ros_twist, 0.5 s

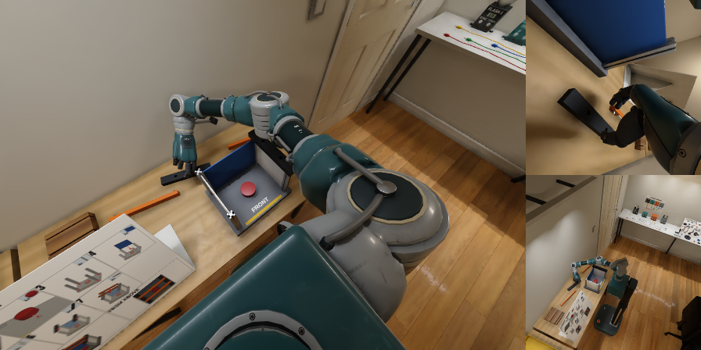R 559 -12 68, 13 45 -88, -96 28 0, 55, tips 15 12 124, 24 82 125, 6 82 125, -10 41 66, -22 40 59. Base. Head -37 62. Camera 106 -40 661, 36 -28 -89, -60 -80 0

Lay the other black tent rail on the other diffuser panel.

twist: {linear: {x: -0.002, y: -0.001, z: -0.021}, angular: {x: 0.00, y: 0.00, z: 0.00}}
gripper: {position: 0.055}
thumb: {thumb_x: 0.000, thumb_y: 0.000, thumb_z: 0.000}
index: {index_x: 0.000, index_y: 0.000, index_z: 0.000}
middle: {middle_x: 0.000, middle_y: 0.000, middle_z: 0.000}
ring: {ring_x: 0.000, ring_y: 0.000, ring_z: 0.000}
little: {little_x: 0.000, little_y: 0.000, little_z: 0.000}
cmd_vel: {linear: {x: 0.000, y: 0.000}, angular: {z: 0.000}}
head: {pan: 0.00, tilt: 0.00}
